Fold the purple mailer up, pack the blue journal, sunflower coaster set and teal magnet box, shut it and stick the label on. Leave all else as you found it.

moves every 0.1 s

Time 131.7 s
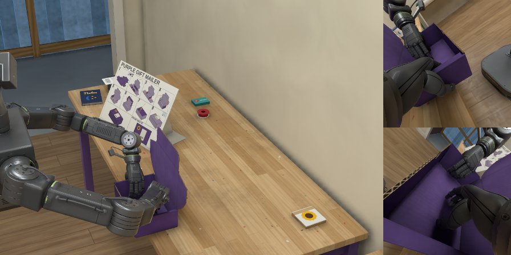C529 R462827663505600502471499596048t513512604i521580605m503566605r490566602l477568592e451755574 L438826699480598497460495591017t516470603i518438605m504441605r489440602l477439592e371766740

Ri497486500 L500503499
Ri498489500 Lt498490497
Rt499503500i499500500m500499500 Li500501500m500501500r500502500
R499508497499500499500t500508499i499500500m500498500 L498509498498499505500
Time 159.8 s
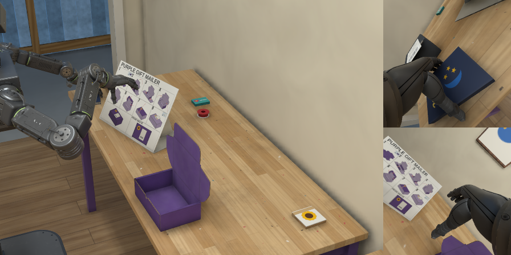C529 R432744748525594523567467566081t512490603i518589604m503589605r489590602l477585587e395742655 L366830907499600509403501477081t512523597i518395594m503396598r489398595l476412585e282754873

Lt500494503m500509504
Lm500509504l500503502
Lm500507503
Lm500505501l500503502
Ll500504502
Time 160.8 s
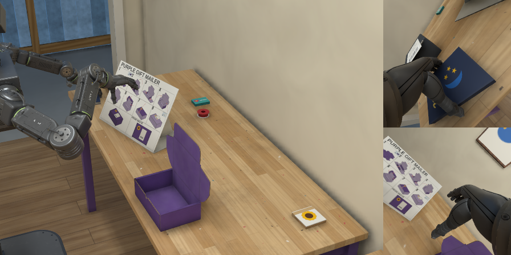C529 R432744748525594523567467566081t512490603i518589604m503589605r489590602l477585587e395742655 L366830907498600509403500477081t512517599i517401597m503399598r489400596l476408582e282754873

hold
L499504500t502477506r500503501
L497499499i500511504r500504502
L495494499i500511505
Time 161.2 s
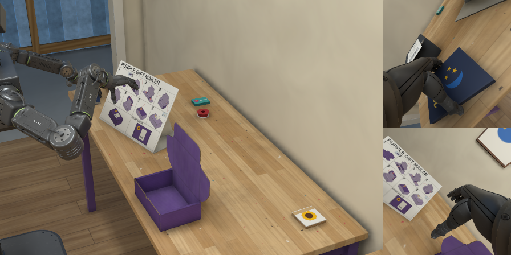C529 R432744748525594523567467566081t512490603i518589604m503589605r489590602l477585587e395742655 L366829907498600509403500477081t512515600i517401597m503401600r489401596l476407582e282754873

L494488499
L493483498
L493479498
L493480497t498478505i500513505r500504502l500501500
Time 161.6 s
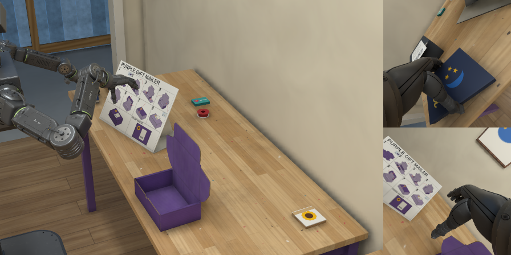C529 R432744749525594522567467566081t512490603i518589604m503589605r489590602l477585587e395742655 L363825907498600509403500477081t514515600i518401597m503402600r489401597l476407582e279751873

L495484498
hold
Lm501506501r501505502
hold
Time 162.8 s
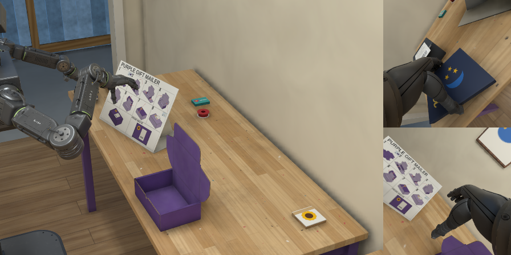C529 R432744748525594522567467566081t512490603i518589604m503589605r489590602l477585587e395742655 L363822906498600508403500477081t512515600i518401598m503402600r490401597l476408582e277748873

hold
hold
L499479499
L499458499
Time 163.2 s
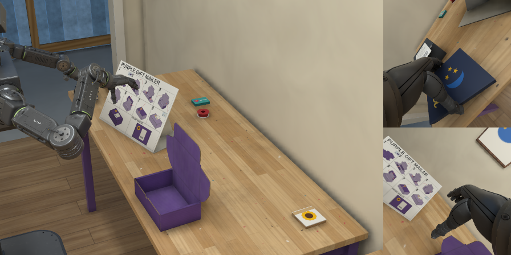C529 R432744748525594522567467566081t512490603i518589604m503589605r489590602l477585587e395742655 L363820906498600508403500477081t513515600i518401598m503403600r489402597l476408582e277748873

L499434499
L499419499
L499407499
L499400499
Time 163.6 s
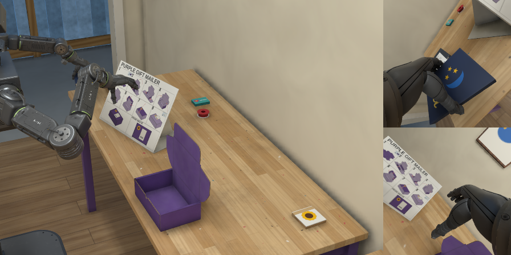C529 R432744748525594522567467566081t512490603i518589604m503589605r489590602l477585587e395742655 L363796906498600509403500477081t513515600i518401598m503403600r489402597l476408582e272740873

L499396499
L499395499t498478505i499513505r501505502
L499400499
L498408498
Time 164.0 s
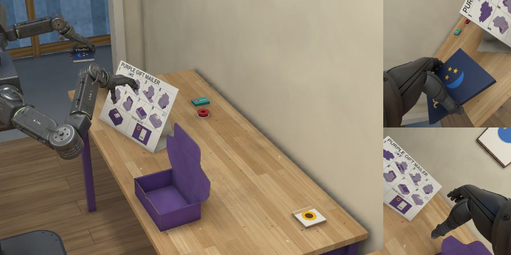C529 R432744748525594522567467566081t512490603i518589604m503589605r489590602l477585587e395742655 L363765907498600509403500477081t512515600i518401598m503403600r490402597l476408582e272735873

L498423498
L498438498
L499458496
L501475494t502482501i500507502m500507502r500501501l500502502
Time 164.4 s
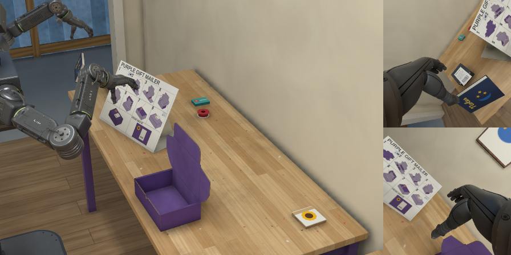C529 R432744748525594522567467566081t512490603i518589604m503589605r489590602l477585587e395742655 L363747906498600508403500477072t511495605i517413603m503407601r490406599l476408582e278736875

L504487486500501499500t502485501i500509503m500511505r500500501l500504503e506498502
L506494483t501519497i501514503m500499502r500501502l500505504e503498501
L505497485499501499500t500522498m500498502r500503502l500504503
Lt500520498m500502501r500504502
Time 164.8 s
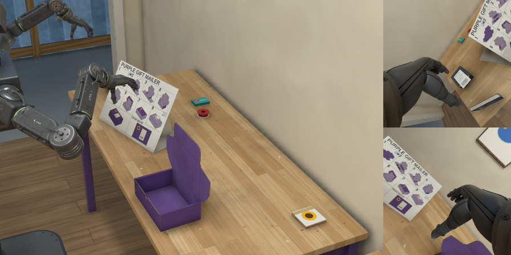C529 R432744748525594522567467566081t512490603i518589604m503589605r489590602l477585587e395742655 L365745902499600508403501478076t512506604i518427606m503409604r490408601l476412586e279735875

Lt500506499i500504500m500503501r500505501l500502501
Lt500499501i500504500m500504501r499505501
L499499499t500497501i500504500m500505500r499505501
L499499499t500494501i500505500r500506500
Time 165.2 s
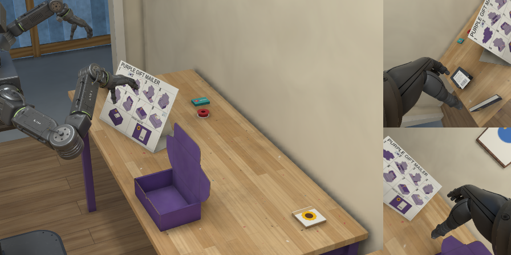C529 R432744748525594522567467566081t512490603i518589604m503589605r489590602l477585587e395742655 L365745902499600508402501478072t512507604i518431606m503415606r489413602l476414587e279735875

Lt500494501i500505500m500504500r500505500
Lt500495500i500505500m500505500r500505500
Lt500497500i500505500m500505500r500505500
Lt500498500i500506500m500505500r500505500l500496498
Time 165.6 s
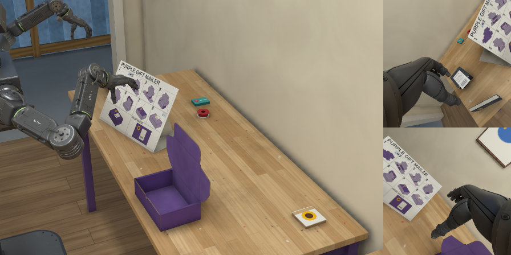C529 R432744748525594522567467566081t512490603i518589604m503589605r489590602l477585587e395742655 L365745902499600507402501478059t512501605i518437606m503422605r489420602l476414586e279735875

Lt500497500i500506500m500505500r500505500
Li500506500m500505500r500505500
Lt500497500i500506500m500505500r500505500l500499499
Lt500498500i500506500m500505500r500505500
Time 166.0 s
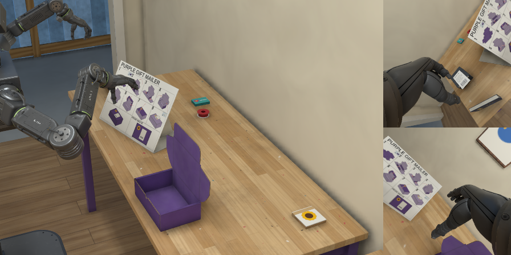C529 R432744748525594522567467566081t512490603i518589604m503589605r489590602l477585587e395742655 L365745902499600507402501478049t512498605i518445606m503428605r490427602l477411585e279735875

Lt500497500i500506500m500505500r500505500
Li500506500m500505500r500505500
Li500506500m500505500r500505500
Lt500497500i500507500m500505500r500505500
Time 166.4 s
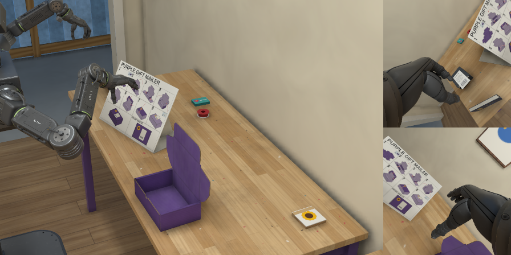C529 R432744748525594522567467566081t512490603i518589604m503589605r489590602l477585587e395742655 L365745902499600507402501478041t512495605i518451606m504433605r490432602l477412586e279735875

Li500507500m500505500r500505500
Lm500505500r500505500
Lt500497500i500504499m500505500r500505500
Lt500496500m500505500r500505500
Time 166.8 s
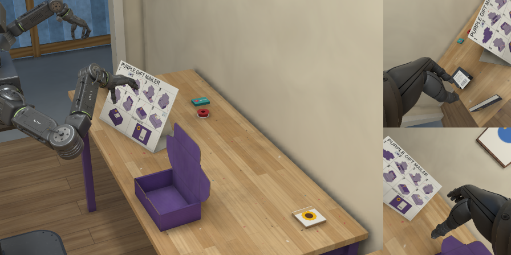C529 R432744748525594522567467566081t512490603i518589604m503589605r489590602l477585587e395742655 L365745902499600507402501478031t512492605i518458605m504440605r490438602l477412586e279735875

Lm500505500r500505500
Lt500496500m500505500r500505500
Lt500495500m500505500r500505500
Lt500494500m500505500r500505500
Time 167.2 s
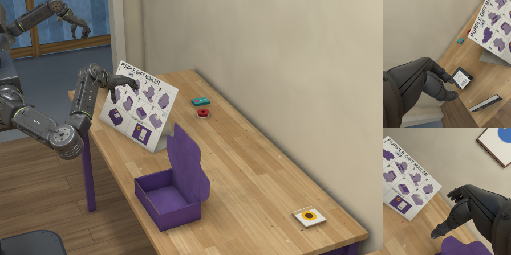C529 R432744748525594522567467566081t512490603i518589604m503589605r489590602l477585587e395742655 L365745902499600507402501478022t513487605i518459605m504446605r490444602l477412585e279735875

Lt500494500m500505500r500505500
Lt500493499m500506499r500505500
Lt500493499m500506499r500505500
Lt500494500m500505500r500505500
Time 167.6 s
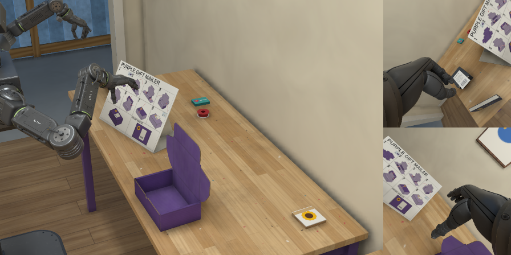C529 R432744748525594522567467566081t512490603i518589604m503589605r489590602l477585587e395742655 L365745902499600507402501478011t513479604i518459605m504453605r490451602l477411585e279735875

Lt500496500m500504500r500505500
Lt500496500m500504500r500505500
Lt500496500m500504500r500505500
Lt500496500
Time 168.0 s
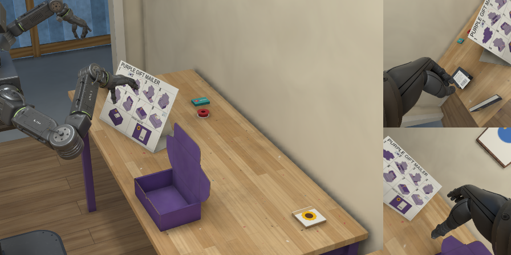C529 R432744748525594522567467566081t512490603i518589604m503589605r489590602l477585587e395742655 L365745902499600507402501478004t513475604i518459605m504457605r490456602l477411585e279735875

Lt500496500
L498503499i500489501m500492500r500493500l499530508
L495514501499501500500t500499500r500493500l500535507
L491525502498502500500t500501500m500492500r500493500l502528504
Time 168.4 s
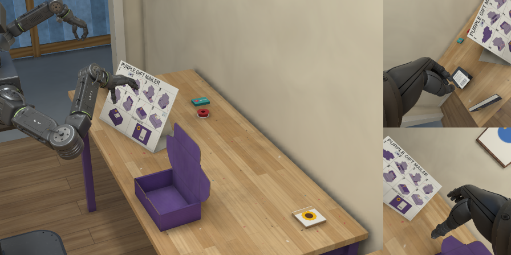C529 R432744748525594522567467566081t512490603i518589604m503589605r489590602l477585587e395742655 L364747902499600507402501478008t513472604i518450606m504451605r490452602l476440593e278735875

L489533503t500504500i500494499m500493500r500492500l501507500
L488536503498502500500r500495500l501501499
L488537503498502500500t500507500i500494499m500493500r500492500l500496500
L489537503497503500500t500503500i500497500m500497500r500497500l500499499
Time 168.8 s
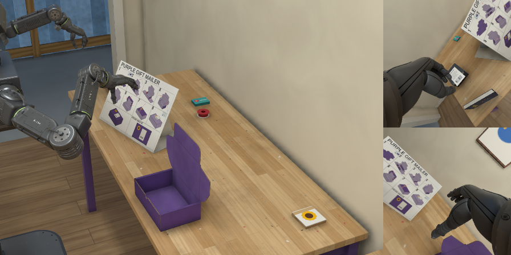C529 R432744748525594522567467566081t512490603i518589604m503589605r489590602l477585587e395742655 L361758903499600505402500481020t513477604i518444605m504444605r490444602l477441592e272734873

L490537503t500507500i500493500m500493500r500493500l500494500
L490537503498502499500t500504500i500496500m500497500r500497500l500497500
L491537502498502499500t500507500i500493500m500493500r500493500l500493500
L492537501t500503500i500497500m500497500r500497500l500498500
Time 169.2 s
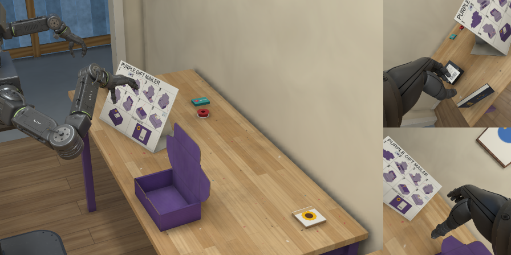C529 R432744748525594522567467566081t512490603i518589604m503589605r489590602l477585587e395742655 L358770904500600502401500483032t513483604i518438605m503438605r490438602l477436592e267732872

L493537501498501500500t500506500i500495500m500494500r500494500l500494500
L493538501498501500500t500503500m500497500r500497500l500497500
L494538501t500505500i500495500m500495500r500495500l500495500
L495538501499501500500m500497500r500497500
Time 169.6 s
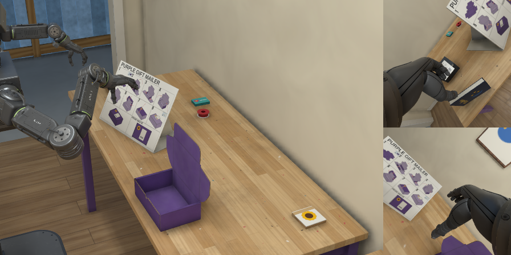C529 R432744748525594522567467566081t512490603i518589604m503589605r489590602l477585587e395742655 L357782904500600500401500484042t512487604i518433605m503433605r490433602l477431592e266732871

L496537500t500503500r500497500
L497537500500501500500m500499500
L498537500
L498537499
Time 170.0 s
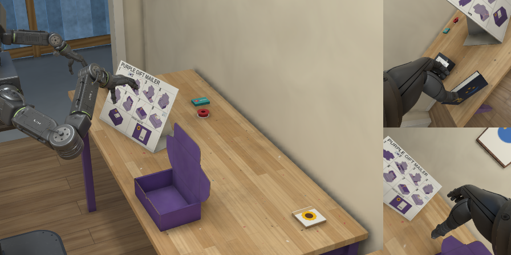C529 R432744748525594522567467566081t512490603i518589604m503589605r489590602l477585587e395742655 L356793905500600500401500485045t512489604i518432605m503432605r490431602l477430592e267734872

L499537499
L499537499
L499537499
L499533499
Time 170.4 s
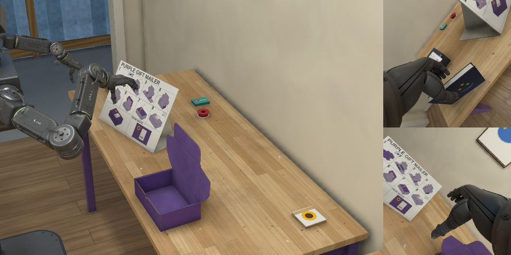C529 R432744748525594522567467566081t512490603i518589604m503589605r489590602l477585587e395742655 L356805905500600500401500485045t512489604i518432605m503432605r490431602l477430592e269737872

L499522499
L499512499
hold
hold
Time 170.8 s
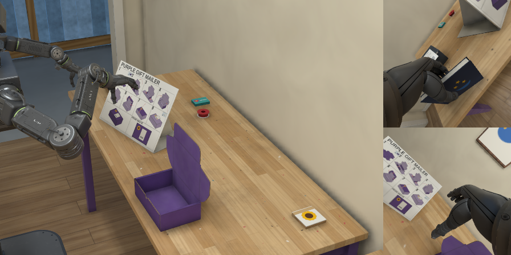C529 R432744748525594522567467566081t512490603i518589604m503589605r489590602l477585587e395742655 L356810905500600500401500485045t512489604i518432605m503432605r490431602l477430592e270739873

hold
Lt500498500i500502500m500502500r500502500l500501500
Lt500495500i500505500m500505500r500505500l500504500
Lt500495500
Lt500495500i500505500m500505500r500505500l500504500
Lt500496500i500504500m500505500r500505500l500504500
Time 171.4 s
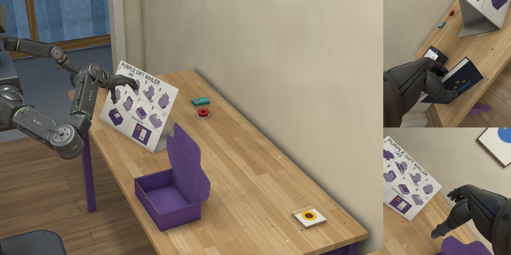C529 R432744748525594522567467566081t512490603i518589604m503589605r489590602l477585587e395742655 L356810905500600500401500485036t513485604i518437605m503437605r490436602l477434592e270739873

Lt500496500i500504500m500505500r500505500l500504500
Lt500496500i500504500m500505500r500505500l500504500
Lt500496500i500504500m500505500r500505500l500504500
Lt500496500i500504500m500505500r500505500l500505500
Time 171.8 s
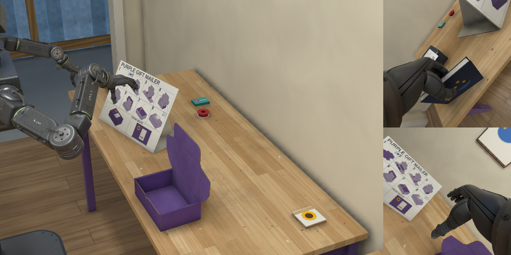C529 R432744748525594522567467566081t512490603i518589604m503589605r489590602l477585587e395742655 L356810905500600500401500485026t513480605i518442605m503443605r490442602l476439592e270739873

Lt500496500i500504500m500505500r500505500l500505500
Lt500495500i500504500m500505500r500506500l501505500
Li500504500m500505500r500505500l501506500
Lt500496500i500504500m500505500r500506500l500506500
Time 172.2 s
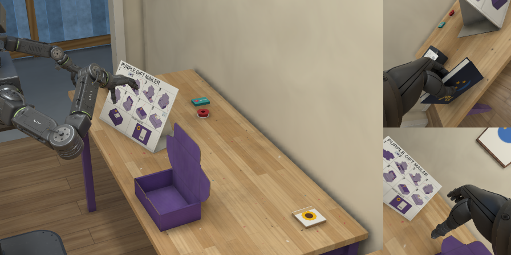C529 R432744748525594522567467566081t512490603i518589604m503589605r489590602l477585587e395742655 L356810905500600500401500485017t513476605i518446605m503448605r490448602l477444592e270739873

Lt500495500i500504500m500505500r500506500l500505500
Lt500499500i500504500m500500499r500506500l500506500
Li500504500m500499499r500500499l500506500
Lt500499499i500504500l500506500
